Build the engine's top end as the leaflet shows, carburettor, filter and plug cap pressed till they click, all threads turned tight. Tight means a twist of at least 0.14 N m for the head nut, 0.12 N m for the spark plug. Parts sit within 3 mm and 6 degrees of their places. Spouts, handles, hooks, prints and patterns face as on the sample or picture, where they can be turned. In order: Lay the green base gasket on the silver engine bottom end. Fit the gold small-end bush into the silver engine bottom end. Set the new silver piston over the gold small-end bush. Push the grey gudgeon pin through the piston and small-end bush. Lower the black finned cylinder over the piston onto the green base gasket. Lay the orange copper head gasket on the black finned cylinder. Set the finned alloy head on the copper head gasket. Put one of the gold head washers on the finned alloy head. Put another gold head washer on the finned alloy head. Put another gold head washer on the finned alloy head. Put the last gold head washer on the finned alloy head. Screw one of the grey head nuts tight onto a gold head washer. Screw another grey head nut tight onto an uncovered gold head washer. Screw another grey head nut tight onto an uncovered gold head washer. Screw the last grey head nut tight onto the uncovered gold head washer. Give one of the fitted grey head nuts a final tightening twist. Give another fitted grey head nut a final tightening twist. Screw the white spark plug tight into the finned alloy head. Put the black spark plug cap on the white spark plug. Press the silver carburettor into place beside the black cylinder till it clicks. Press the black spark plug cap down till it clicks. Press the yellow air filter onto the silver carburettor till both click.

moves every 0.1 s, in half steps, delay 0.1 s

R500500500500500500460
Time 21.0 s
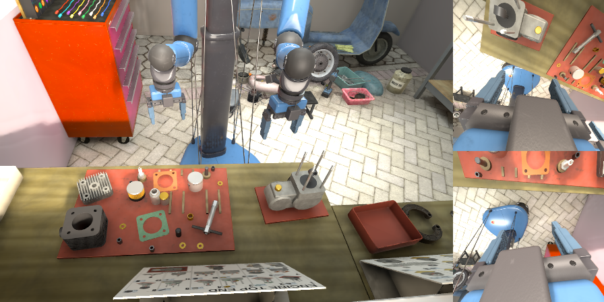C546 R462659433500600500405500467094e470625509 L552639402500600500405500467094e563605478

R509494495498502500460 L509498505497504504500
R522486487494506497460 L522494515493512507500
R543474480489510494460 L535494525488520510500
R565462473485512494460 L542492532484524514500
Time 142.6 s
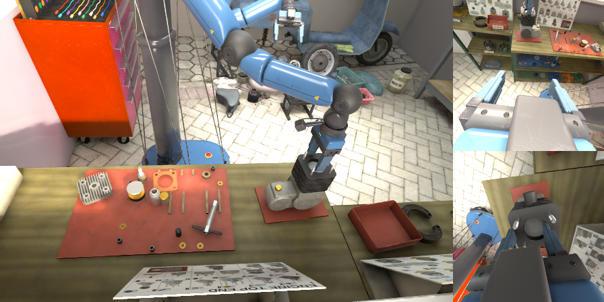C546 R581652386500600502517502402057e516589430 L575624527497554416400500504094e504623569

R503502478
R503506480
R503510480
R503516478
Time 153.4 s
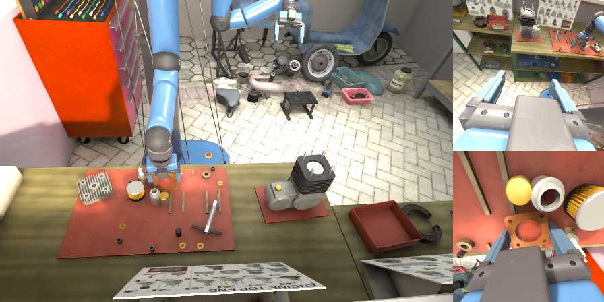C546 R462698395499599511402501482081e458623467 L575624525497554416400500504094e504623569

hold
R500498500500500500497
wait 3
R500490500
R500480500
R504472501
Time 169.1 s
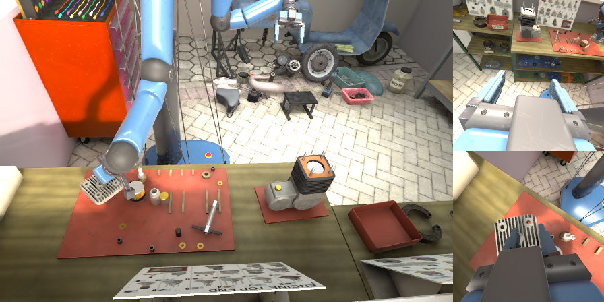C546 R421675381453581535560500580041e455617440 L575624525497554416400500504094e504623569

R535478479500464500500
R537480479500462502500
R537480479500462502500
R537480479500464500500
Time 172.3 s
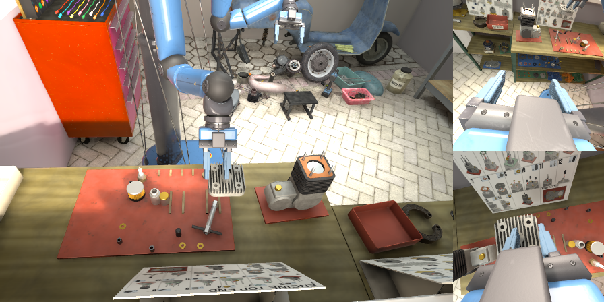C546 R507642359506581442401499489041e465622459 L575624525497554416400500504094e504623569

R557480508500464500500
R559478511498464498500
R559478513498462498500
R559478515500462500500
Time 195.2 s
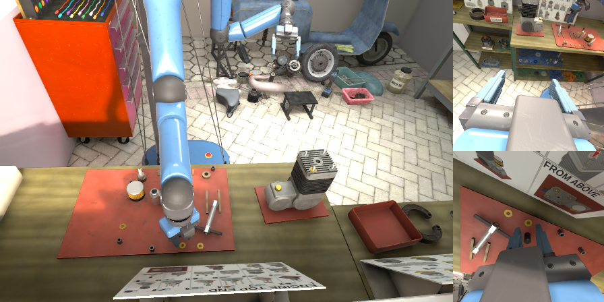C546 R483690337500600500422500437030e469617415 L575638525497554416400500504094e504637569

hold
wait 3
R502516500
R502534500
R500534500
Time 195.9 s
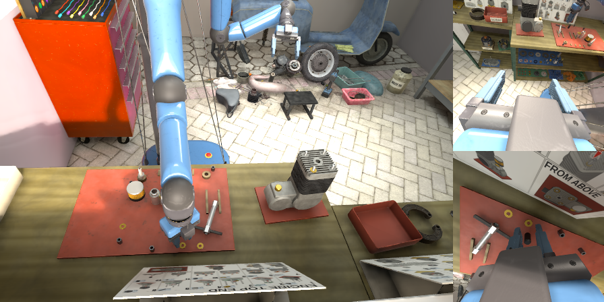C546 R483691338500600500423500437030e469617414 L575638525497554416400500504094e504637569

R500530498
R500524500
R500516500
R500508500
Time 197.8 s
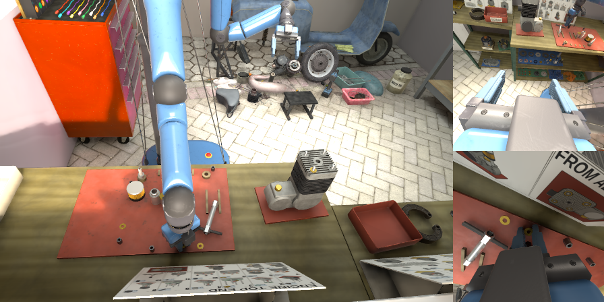C546 R484698337500600499423500437018e469615413 L575638525497554416400500504094e504637569

R556440516
R573438523
R585442528
R588444531
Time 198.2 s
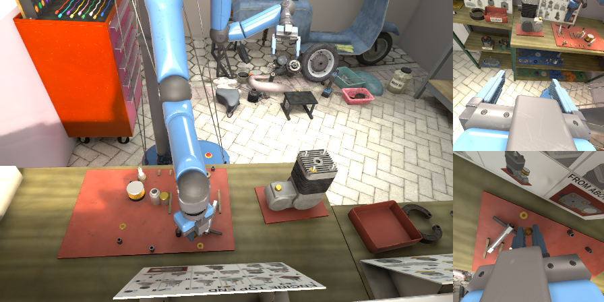C546 R494685341500600499423499437018e473619418 L575638525497554416400500504094e504637569

R586444531
R586444531
R586444533
R586444535
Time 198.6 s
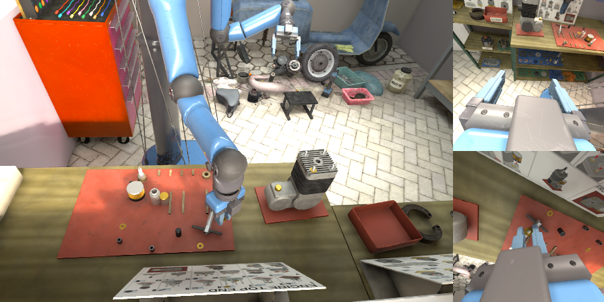C546 R514672348500600499423499437018e481619421 L575638525497554416400500504094e504637569

R584444536
R586444537502498500500
R586444537
R583446540
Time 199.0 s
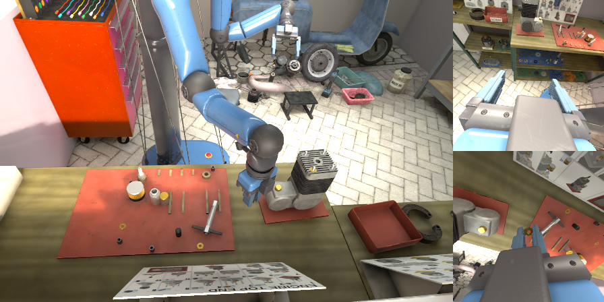C546 R533660356500600499423499436018e490616422 L575638525497554416400500504094e504637569

R583446542
R583446542
R582448544
R584454549
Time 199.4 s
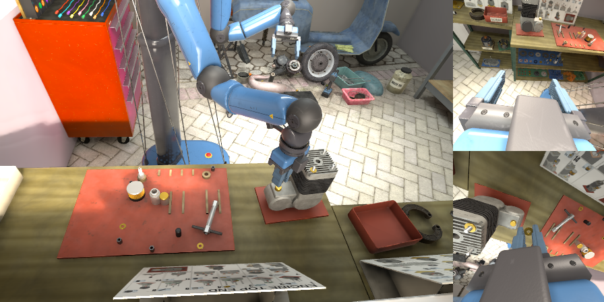C546 R552648365500600500423499436018e501610423 L575638525497554416400500504094e504637569

R586464551
R587480553500498498500
R585494553
R575498551
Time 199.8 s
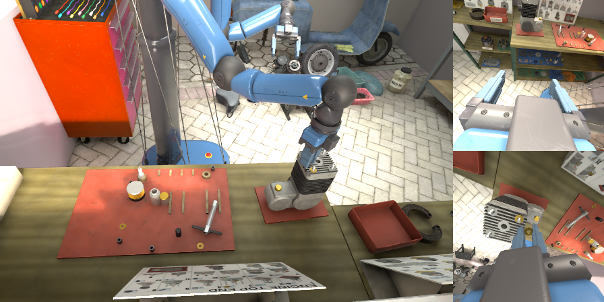C546 R571640376500600500423500436018e512604426 L575638525497554416400500504094e504637569

R564498546
R549500539
R538500530
R523506520
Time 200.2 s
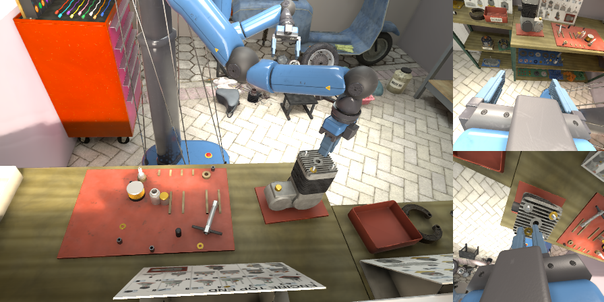C546 R586640387500600500424500436018e520598430 L575638525497554416400500504094e504637569

R511510510
R502508502
hold
hold
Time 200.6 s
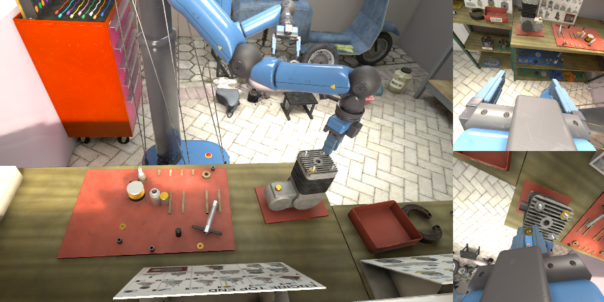C546 R589641390500600500424500436018e522597431 L575638525497554416400500504094e504637569

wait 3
R500500500
hold
hold
R493504507
R488508514
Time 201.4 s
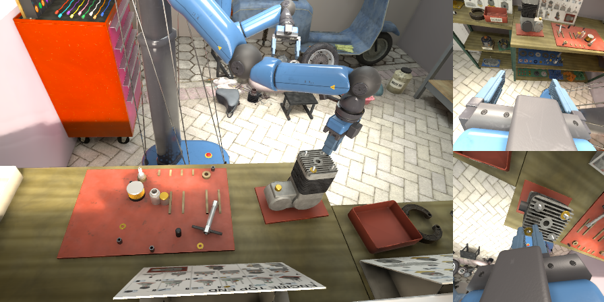C546 R589642389500600500424500436018e522597431 L575638525497554416400500504094e504637569

R490512511
R497512504
R500512502
R500512500
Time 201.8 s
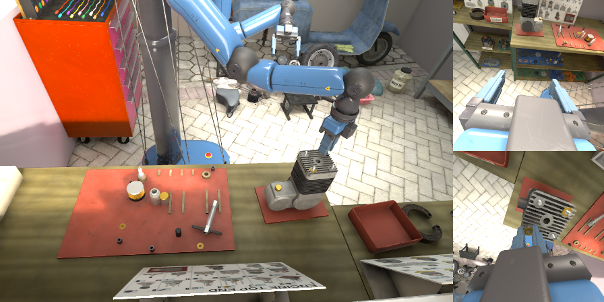C546 R587644391500600500424500436018e520601433 L575638525497554416400500504094e504637569

R500514500
R500514500
hold
R498502500
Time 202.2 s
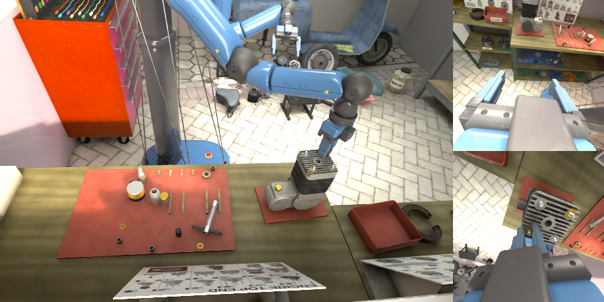C546 R587647391500600500424500436018e520601433 L575638525497554416400500504094e504637569

hold
R500502500
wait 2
R500502500500500500510
R500502500500500500509
hold
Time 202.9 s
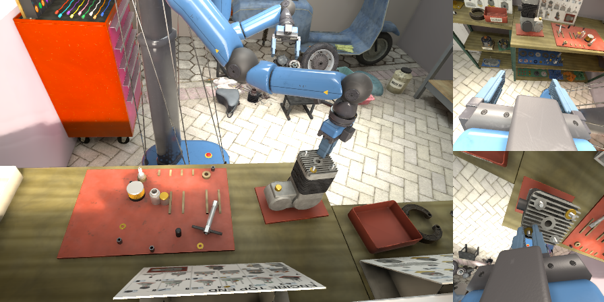C546 R587647392500600500424500436018e520601433 L575638525497554416400500504094e504637569

hold
hold
hold
hold
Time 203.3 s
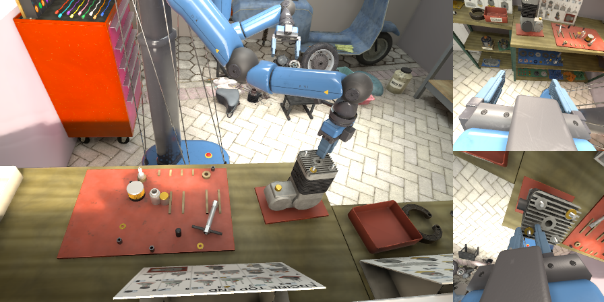C546 R587647392500600500424500436027e520601433 L575638525497554416400500504094e504637569

hold
R498492500
R498480500
R500468500
R498460498
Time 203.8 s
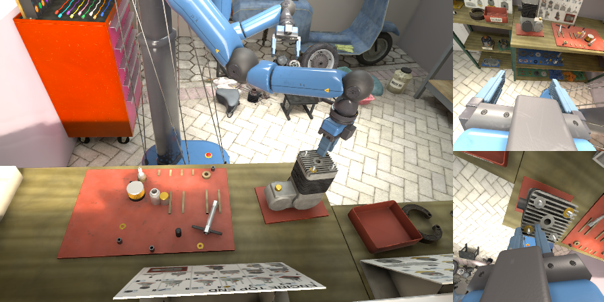C546 R587645391500600500424500436027e520601433 L575638525497554416400500504094e504637569

R485462494495498493500
R468470485492498489500
R446486480490496488500
R428498477490494488497
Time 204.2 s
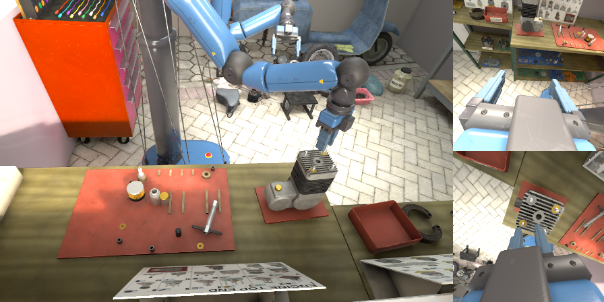C546 R582637389506600495424502434027e517604433 L576638525497554416400500504094e504637569

R413506475491494491500
R404508476491494493500
R400516477491494495500
R398524477490492499500
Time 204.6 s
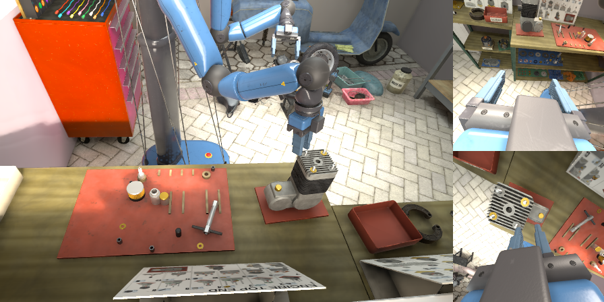C546 R563639384514598488428502431025e503617435 L575638525497554416400500504094e504637569

R398528479492492501500
R398530481495492503500
R397534483499492508500
R397536485499492510500
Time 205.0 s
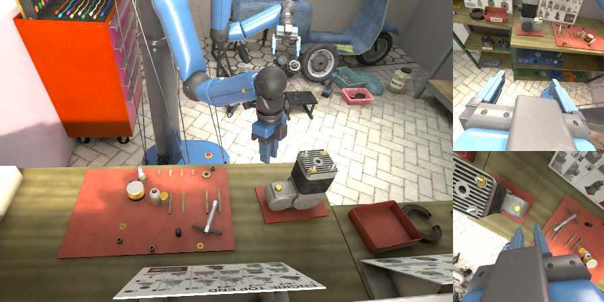C546 R540645379514598484433498426024e487627440 L575638525497554416400500504094e504637569

R397536485499492508500
R397536485501492508500
R397538487503492510500
R397540485506490511500
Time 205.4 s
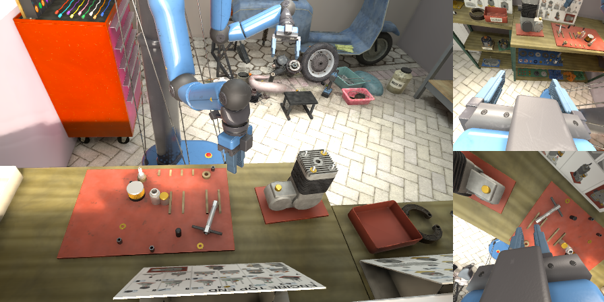C546 R516653376509598485438494422024e475632444 L575638525497554416400500504094e504637569

R399542483509490509500
R402542482509490509500
R402542480509488509500
R402542476509488507500
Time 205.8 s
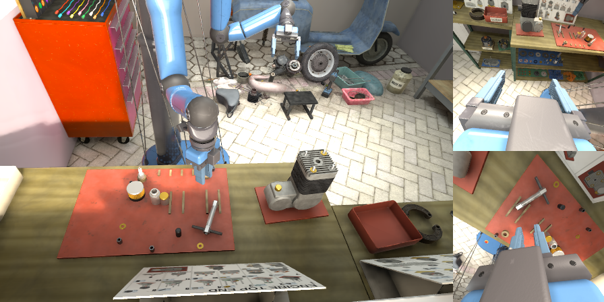C546 R494663372503600492445496417024e468633446 L575638525497554416400500504094e504637569

R403544474509488505500
R405542470507488505500
R408540464504490503500
R409540460502490502500
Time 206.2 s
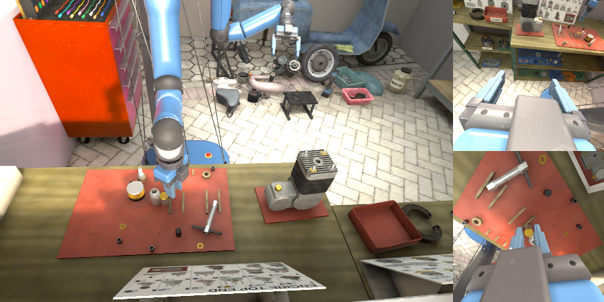C546 R472673365501600499453500412024e463633443 L575638525497554416400500504094e504637569

R413538461500490502500
R419534462500492500500
R426530467500492500500
R434526468498494502500
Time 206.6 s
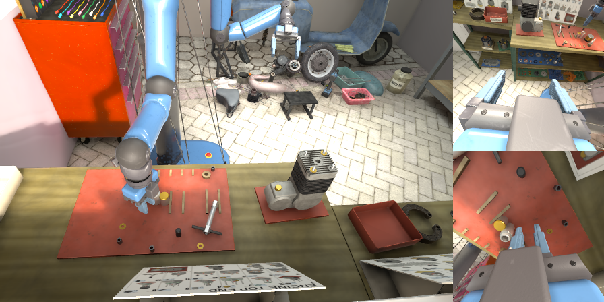C546 R453681357501600501459501409024e457631437 L575638525497554416400500504094e504637569

R443522474498494502500
R453520479
R462518484500496502500
R471516490
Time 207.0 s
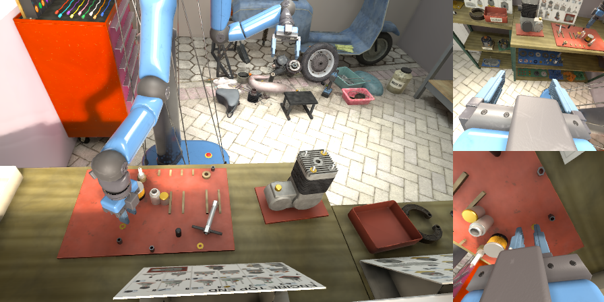C546 R441686352500600500463500407024e453628431 L575638525497554416400500504094e504637569

R483514493
R494514497498500500500
R500508500
hold
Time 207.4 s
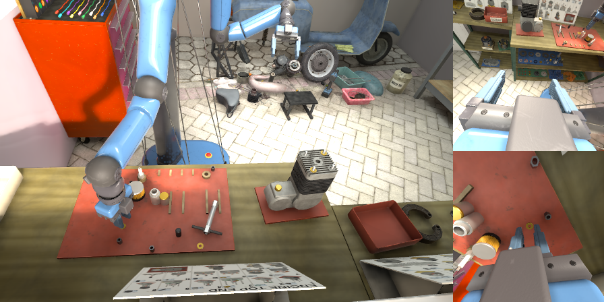C546 R438690350500600500464500407024e451627429 L575638525497554416400500504094e504637569

hold
hold
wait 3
R490500503
R479500507
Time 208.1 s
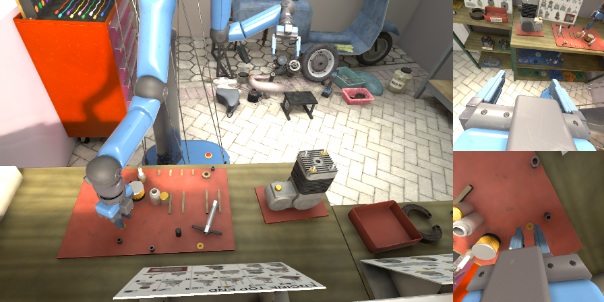C546 R438690350500600499464499407024e451627429 L575638525497554416400500504094e504637569

R479500507
R483500506502500500500
hold
R498498500500500500500
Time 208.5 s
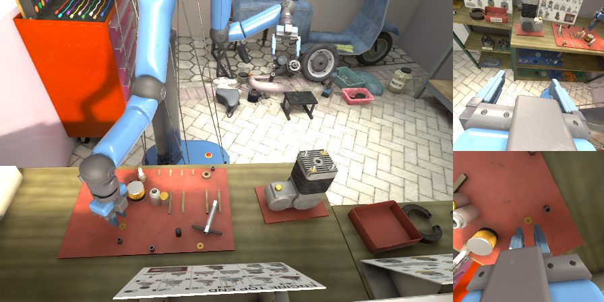C546 R434690352500600500464500407024e450627430 L575638525497554416400500504094e504637569

hold
hold
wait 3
R500518500
R500534502
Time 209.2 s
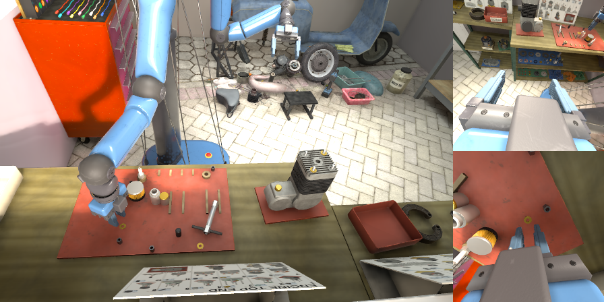C546 R434690352500600500464500407024e450627430 L575638525497554416400500504094e504637569

R500534502
R498528500
R498522500
R500516500
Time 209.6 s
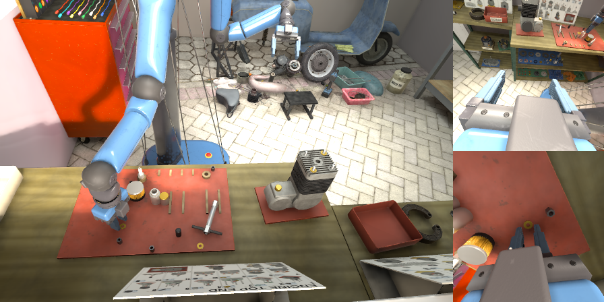C546 R434697352500600500464500407024e449627429 L575638525497554416400500504094e504637569

R500508500
R500502500
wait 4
R500502500
hold
hold
R500502500500500500476
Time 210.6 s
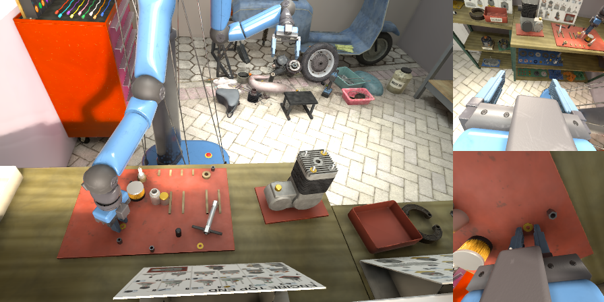C546 R434699352500600500464500407024e449626429 L575638525497554416400500504094e504637569

hold
hold
hold
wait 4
R500484500
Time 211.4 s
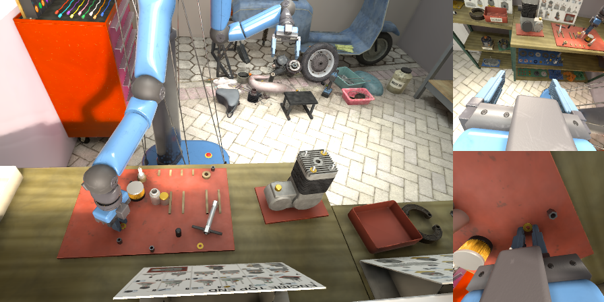C546 R434699352500600500464500407018e449626429 L575638525497554416400500504094e504637569

R504466499
R527454494
R556450490
R579454487
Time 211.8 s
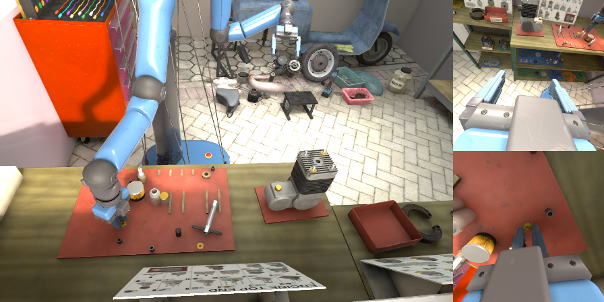C546 R436693351500600500464500407018e451627430 L575638525497554416400500504094e504637569

R591460487
R595460488
R597460488500498498500
R596462490
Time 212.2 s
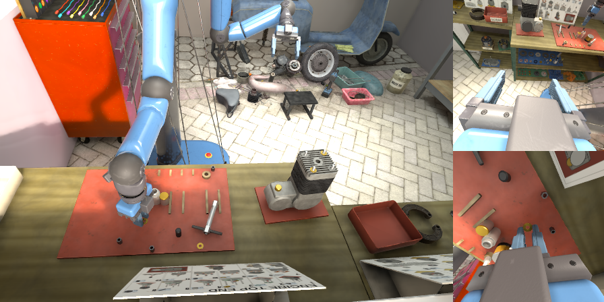C546 R455683348499600500464500407018e457627428 L575638525497554416400500504094e504637569

R594462493
R595462498
R597462498
R597462500
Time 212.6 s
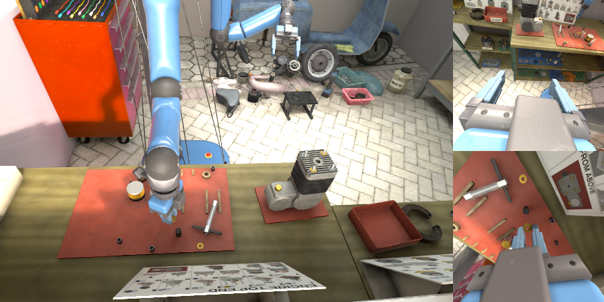C546 R477675347500600500465500406018e465625426 L575638525497554416400500504094e504637569

R596464504
R596464506
R596464508
R596462510500498500500
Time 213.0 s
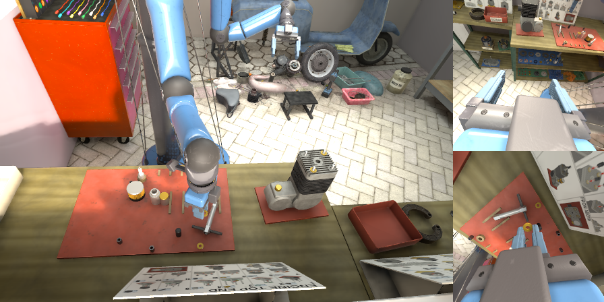C546 R499666348500600500465500406018e474622423 L575638525497554416400500504094e504637569

R595464514
R595466516
R594466518
R596464522
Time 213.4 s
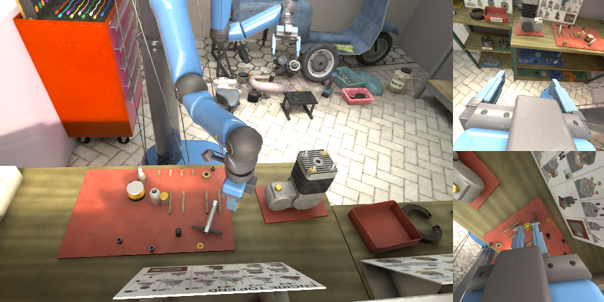C546 R520659351500600500466500406018e485617420 L575638525497554416400500504094e504637569

R596466524
R593466526
R593466530500498498500
R592468532
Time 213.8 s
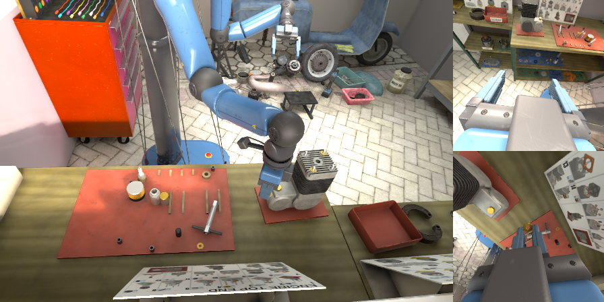C546 R542651356499600500466500406018e496611419 L575638525497554416400500504094e504637569

R592468534
R592468538
R589472539
R587480541
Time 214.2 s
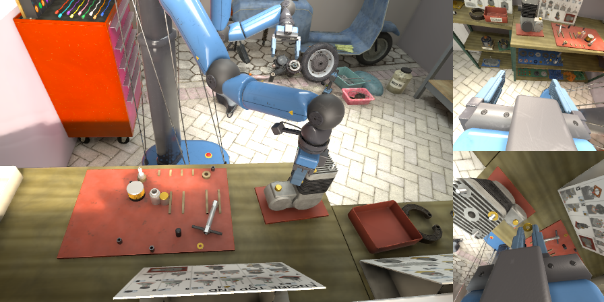C546 R562644364500600500467500406018e508603420 L575638525497554416400500504094e504637569

R585486541
R573492539
R562494535
R550496530
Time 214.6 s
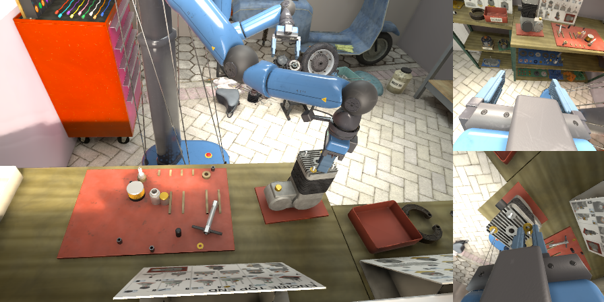C546 R581641373500600500467500406018e519593422 L575638525497554416400500504094e504637569

R539498524
R524506514
R511510506
R502508502
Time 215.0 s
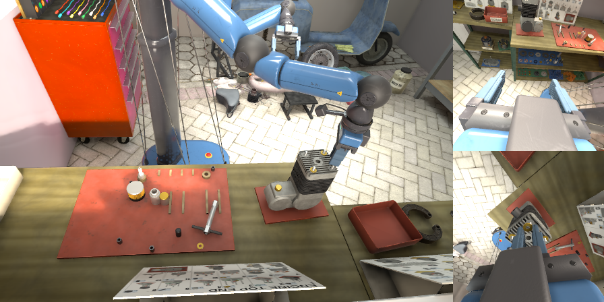C546 R590641378500600500467500406018e525587424 L575638525497554416400500504094e504637569

hold
hold
hold
hold
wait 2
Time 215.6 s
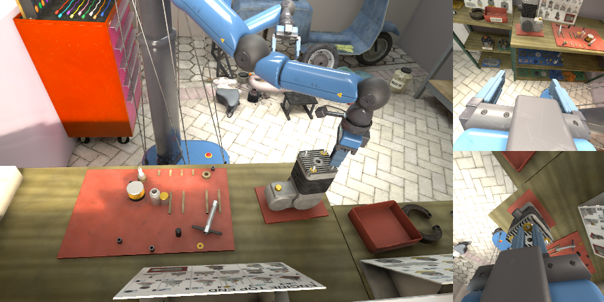C546 R590642378500600500467500406018e525587424 L575638525497554416400500504094e504637569

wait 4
R500498500
hold
hold
hold
R490502497
R485508494
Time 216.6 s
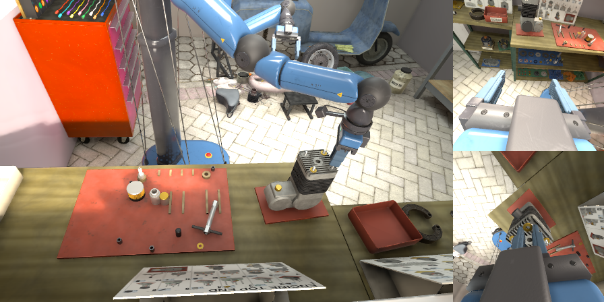C546 R590642378500600500467500406018e525587424 L575638525497554416400500504094e504637569

R487512494
R494510497
R498512500
R500514502
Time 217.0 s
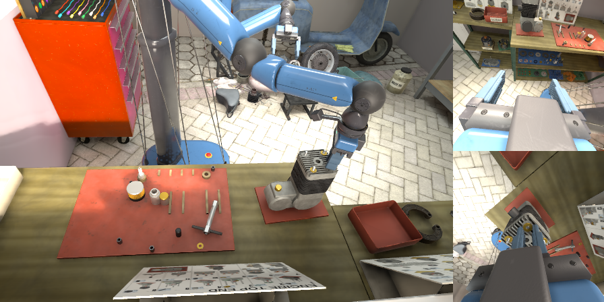C546 R588644377500600500467500406018e523590424 L575638525497554416400500504094e504637569

R500522502
R500528502
R500528502
hold
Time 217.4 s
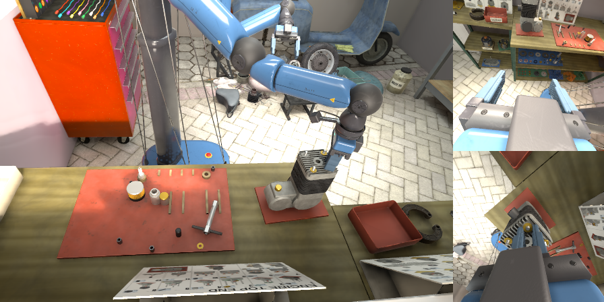C546 R588647378501600500467500406018e523590424 L575638526497554416400500504094e504637569

hold
hold
R500502498500500500510
R500502498500500500509
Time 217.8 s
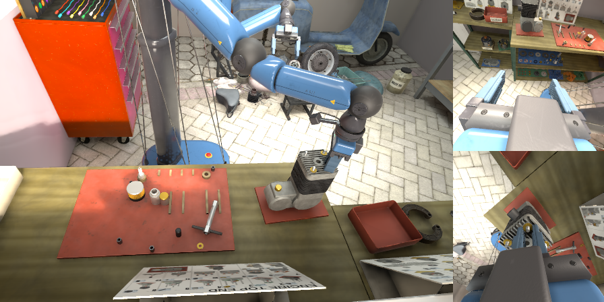C546 R588647378500600500467500406018e523590424 L575638525497554416400500504094e504637569

hold
hold
hold
hold
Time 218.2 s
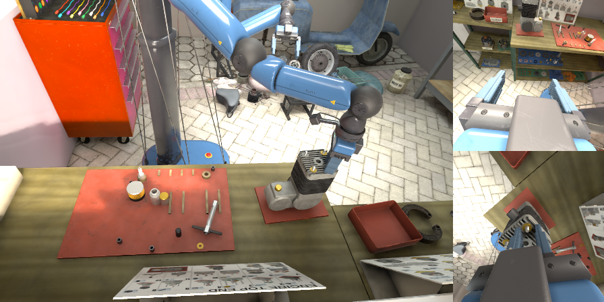C546 R588647377500600500467500406028e523590424 L575638525497554416400500504094e504637569

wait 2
R500492500
R500482500
R500468500
R498460500500500500503
